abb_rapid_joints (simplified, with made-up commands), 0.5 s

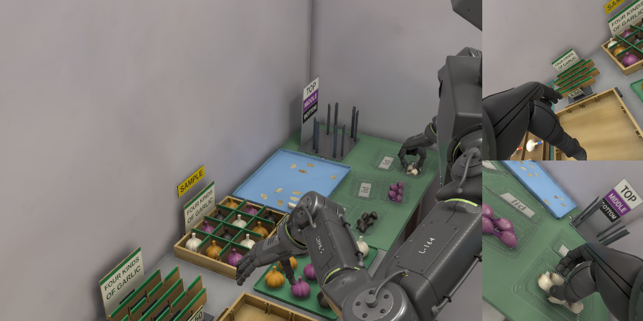R joints -50 25 52 87 82 -45 -51, 130 -597 23, 0 0 -100, 97 -26 0, 23, tips 12 21 105, 20 57 106, 5 57 105, -8 33 55, -18 33 50. L joints 56 60 -78 133 30 -78 76, 436 181 198, 0 0 -100, -100 0 0, 81, tips 13 10 103, 18 -89 104, 3 -90 105, -11 -90 102, -24 -88 86. Torso joints 830. Base. Camera 264 1099 1033, 20 -83 -52, -98 -22 -3
T_ROB_R: MoveAbsJ [-49.9,24.5,51.7,87.0,82.5,-45.0,-50.9], v10, fine, tool0;
T_ROB_R: g_MoveTo 23.5;
T_ROB_R: Set_thumb [12.5,21.1,104.7];
T_ROB_R: Set_index [20.1,57.5,105.6];
T_ROB_R: Set_middle [5.0,56.9,105.1];
T_ROB_R: Set_ring [-8.4,33.4,55.0];
T_ROB_R: Set_little [-18.1,32.6,49.6];
T_ROB_L: MoveAbsJ [55.9,59.8,-77.8,132.9,30.1,-77.8,76.0], v10, fine, tool0;
T_ROB_L: g_MoveTo 80.6;
T_ROB_L: Set_thumb [12.7,10.3,103.3];
T_ROB_L: Set_index [17.7,-89.0,104.3];
T_ROB_L: Set_middle [3.4,-89.5,105.2];
T_ROB_L: Set_ring [-10.5,-90.1,102.1];
T_ROB_L: Set_little [-23.6,-87.9,85.7];
Set_torso [830.1];
Set_base [0.0,0.0,0.0];

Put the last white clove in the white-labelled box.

T_ROB_R: MoveAbsJ [-51.7,25.9,52.0,92.4,83.4,-48.0,-50.9], v50, fine, tool0;
T_ROB_R: g_MoveTo 35.1;
T_ROB_R: Set_thumb [12.5,15.1,104.7];
T_ROB_R: Set_index [20.1,63.5,105.6];
T_ROB_R: Set_middle [5.0,64.0,105.1];
T_ROB_R: Set_ring [-8.4,33.4,55.3];
T_ROB_R: Set_little [-17.7,32.8,49.2];
